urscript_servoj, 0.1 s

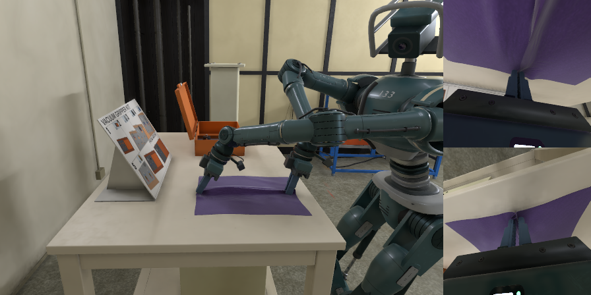R joints 110 -3 -121 104 -93 59 -72, 387 51 15, 26 -1 -97, 3 100 0, 8. L joints 88 3 -108 47 -102 55 -129, 686 41 16, 48 -2 -88, 3 100 -1, 2. Torso joints 399. Base. Camera 645 903 441, -3 -95 -31, -100 3 1
servoj([1.9143, -0.0518, -2.1174, 1.8149, -1.6238, 1.0301, -1.2537]) # right
rq_move(236) # right
servoj([1.5323, 0.0598, -1.8816, 0.8250, -1.7719, 0.9627, -2.2522]) # left
rq_move(249) # left
set_torso([0.399])
set_base([0.000, 0.000, 0.0000])

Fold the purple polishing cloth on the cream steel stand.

servoj([1.9368, -0.0424, -2.0942, 1.8264, -1.5951, 1.0509, -1.2674]) # right
rq_move(245) # right
servoj([1.5593, 0.0761, -1.8751, 0.8564, -1.7636, 0.9871, -2.2490]) # left
rq_move(243) # left
set_base([0.000, 0.000, -0.0001])
